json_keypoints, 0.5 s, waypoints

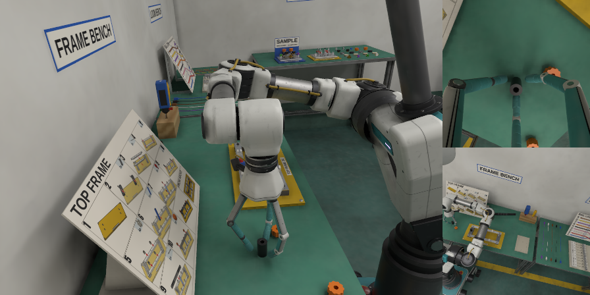R 434 164 14, 0 0 -100, -99 -17 0, 38, tips 0 -25 199, 22 13 200, -22 13 200. Base. Camera 447 649 510, 11 -88 -46, -99 -8 -7
{"arm": {"points": [433.9, 163.6, 134.4, 462.5, 168.7, 14.5, 405.7, 158.9, 14.4], "thumb": [0.0, -25.1, 199.2], "index": [21.9, 12.7, 199.5], "middle": [-21.8, 12.9, 199.8]}, "base": [0.0, 0.0, 0.000]}

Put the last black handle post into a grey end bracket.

{"arm": {"points": [434.0, 163.5, 134.5, 453.6, 167.0, 14.6, 414.9, 160.4, 14.5], "thumb": [0.0, -17.0, 199.2], "index": [14.3, 8.7, 199.5], "middle": [-12.1, 7.1, 199.8]}, "base": [-0.1, 0.0, 0.000]}
